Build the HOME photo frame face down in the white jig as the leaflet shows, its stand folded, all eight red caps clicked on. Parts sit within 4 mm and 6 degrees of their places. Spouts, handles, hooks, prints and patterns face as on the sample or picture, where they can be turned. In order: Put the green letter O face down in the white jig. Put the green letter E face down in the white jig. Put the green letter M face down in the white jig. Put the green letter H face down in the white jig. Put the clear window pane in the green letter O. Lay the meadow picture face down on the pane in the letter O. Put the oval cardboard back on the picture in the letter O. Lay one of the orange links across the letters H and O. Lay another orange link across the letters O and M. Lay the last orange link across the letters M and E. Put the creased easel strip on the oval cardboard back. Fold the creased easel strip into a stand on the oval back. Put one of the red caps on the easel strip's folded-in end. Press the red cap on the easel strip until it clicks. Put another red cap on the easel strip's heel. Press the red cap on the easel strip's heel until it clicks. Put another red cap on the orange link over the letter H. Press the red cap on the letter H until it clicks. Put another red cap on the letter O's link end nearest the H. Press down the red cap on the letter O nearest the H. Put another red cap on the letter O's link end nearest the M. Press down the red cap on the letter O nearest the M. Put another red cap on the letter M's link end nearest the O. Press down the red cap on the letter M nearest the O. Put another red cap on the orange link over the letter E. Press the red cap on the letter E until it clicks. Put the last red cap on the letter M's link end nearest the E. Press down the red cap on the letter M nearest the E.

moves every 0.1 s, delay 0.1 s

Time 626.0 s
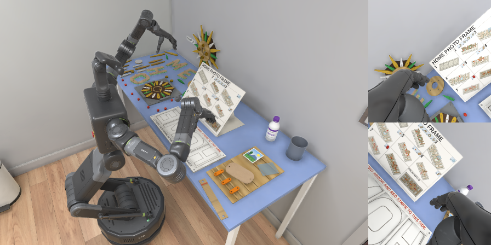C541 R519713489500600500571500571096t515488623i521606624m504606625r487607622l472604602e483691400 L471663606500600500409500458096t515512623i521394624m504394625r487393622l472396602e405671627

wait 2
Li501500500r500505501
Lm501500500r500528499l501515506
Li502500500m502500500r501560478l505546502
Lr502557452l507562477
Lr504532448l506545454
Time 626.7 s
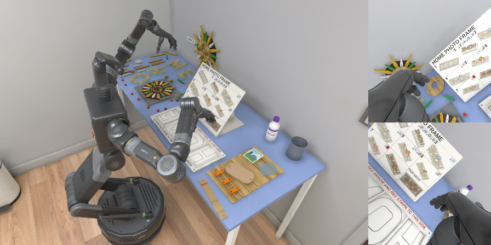C541 R519713489500600500571500571096t515488623i521606624m504606625r487607622l472604602e483691400 L471663606500600500409500458096t515512623i522395624m505394625r486428618l473417609e405671627

Lr502506468l503516461
Lr500500489l500501479
Ll501499494
L498502502500499500500t500496501i500507501m500504500l501500497
L493508508500495500500t500490501i500513501m500510500e489502505
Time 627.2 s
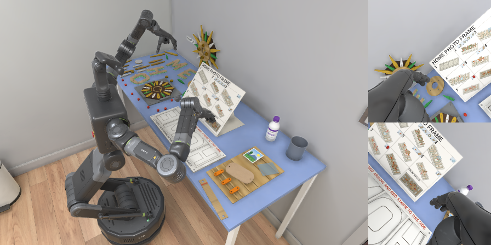C541 R519713489500600500571500571096t515488623i521606624m504606625r487607622l472604602e483691400 L471663606500600500409500458096t515512623i523394624m506394625r490460566l478461561e405671627

L488516515500490500500t500489501i501514501m500512500l500500499e478503509
L484522521500487500500t500487500i501511500m500512500e468503511
L481527525501484500500t500488500i500511500m500512500e463504511
L479529528501482500500t500488500i500511500m500512500e460502509
L479530529501480499500t500487500i500511500m500512500e460502507
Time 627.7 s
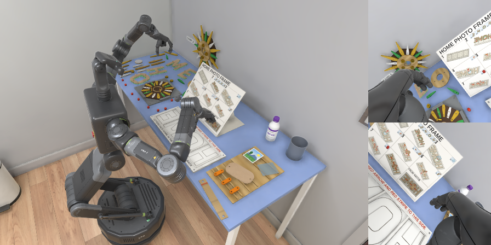C541 R519713489500600500571500571096t515488623i521606624m504606625r487607622l472604602e483691400 L465672613500600501418500443068t515495624i524414626m506411625r490460566l479461560e393673631

L479531529501479499500t500489500i500505500m500511500e467507506
L479531528501479500500t500497500i500505500m500505500e475513506
L480531528501479500500t500498500m500504500
L481530528501479500500m500501500
L480530528501479500500t500492499i499504499m500505499r500500498l500500498
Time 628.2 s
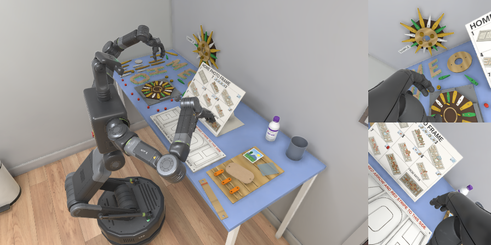C541 R519713489500600500571500571096t515488623i521606624m504606625r487607622l472604602e483691400 L455687628500600502443502418043t515483624i524425626m506424625r490460566l479461560e377677634

L480529527501480501500t500498500i500500499m500501500r500499500l500500499
L481528526501480501500i500499500
L482528526502479500500r500500501l500500501
L482529526502479500500
L481529526501479500500
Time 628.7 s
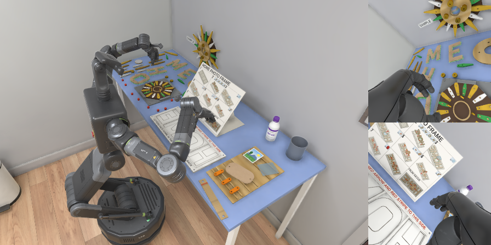C541 R519713489500600500571500571096t515488623i521606624m504606625r487607622l472604602e483691400 L445703642499600504476504403039t515480624i524426625m506426625r490459566l478461559e370686636

L481529527501479500500l501500500
L481528527501479500500
L481529526501480500500
L481529526501480500500
L481529527502480500500e493507499
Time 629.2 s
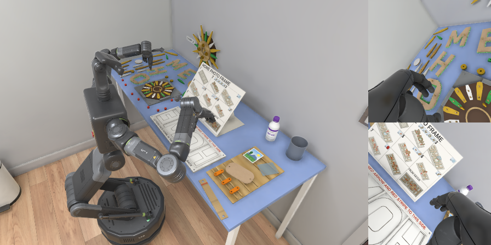C541 R519713489500600500571500571096t515488623i521606624m504606625r487607622l472604602e483691400 L436718655497600505513505401039t515481624i524426625m506426625r490460566l479461559e365692636

L481530528502479500500e495506500
L480530528501479500500e496506500
L480531528501479500500e498506500
L480530528501480500500
L482529526502482500500
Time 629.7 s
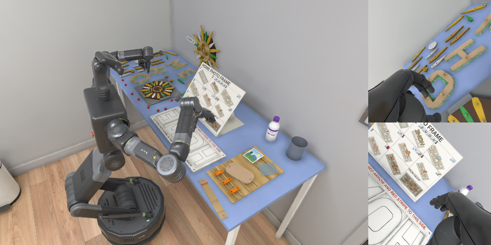C541 R519713489500600500571500571096t515488623i521606624m504606625r487607622l472604602e483691400 L426733670495600505547507412039t515481624i524426625m506426625r490460566l479461559e362695636

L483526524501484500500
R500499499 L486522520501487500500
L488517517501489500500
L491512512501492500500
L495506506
